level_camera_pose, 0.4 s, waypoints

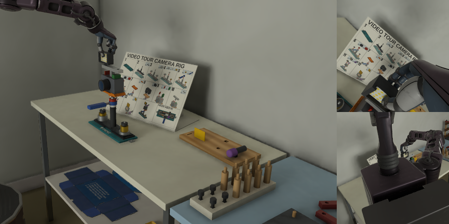R -244 311 1536, 2 100 0, 74 -1 67, 19, tips 13 23 105, 21 54 105, 5 55 106, -9 36 47, -18 36 43. Base. Camera 636, 1 34 94, 100 -3 0
R439578634502600500574499567019t500500500i500500500m500500500r500500500l500500500 B500500500

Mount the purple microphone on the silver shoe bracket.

R439578634502600500574499567043t500489500i499512500m500512500r500500504l500499503
